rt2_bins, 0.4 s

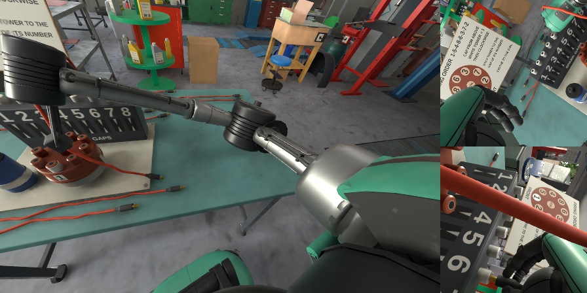R 631 70 1000, 76 -42 -50, 50 86 3, 8, tips 14 35 124, 23 57 125, 5 59 125, -10 43 56, -22 42 51. L 459 387 1181, 13 26 -96, -85 53 3, 24, tips 15 -27 124, 24 -66 125, 6 -66 125, -10 -40 66, -22 -39 59. Base. Head -29 38. Camera 168 -42 1210, 54 -38 -75, -47 -87 11

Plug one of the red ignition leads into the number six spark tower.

0 128 127 126 130 128 128 255 131 138 122 127 123 126 128 123 125 128 128 128 128 128 128 128 128 128 128 128 128 191 128 128 128 128 128 128 128 128 128 128 128 128 128 128 128 128 128 128 128 128
